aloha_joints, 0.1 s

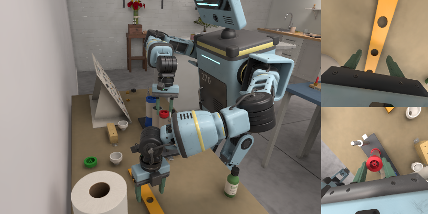R joints 116 -3 -99 87 -78 73 19, 396 126 1068, 5 14 -99, 94 -35 0, 42. L joints 105 49 -112 70 99 -71 -63, 545 418 933, 0 0 -100, -99 -13 0, 72. Torso joints 497. Base. Camera 706 910 1513, -31 -84 -45, -94 33 4
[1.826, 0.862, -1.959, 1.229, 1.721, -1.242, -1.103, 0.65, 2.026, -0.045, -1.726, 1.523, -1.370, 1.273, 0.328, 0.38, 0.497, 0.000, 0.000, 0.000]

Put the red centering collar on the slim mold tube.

[1.826, 0.861, -1.959, 1.229, 1.722, -1.242, -1.104, 0.65, 2.016, -0.046, -1.736, 1.526, -1.382, 1.263, 0.332, 0.32, 0.497, 0.000, 0.000, 0.000]
